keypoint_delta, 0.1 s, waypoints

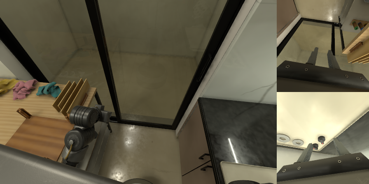R 717 678 20, 35 89 30, -62 -2 78, 69. L -172 582 347, 13 83 55, -97 0 24, 32. Base. Camera 772, 0 76 65, 100 0 0

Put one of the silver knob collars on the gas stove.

R553513476498501482513503493 L499501501501500498500500497 B500500500
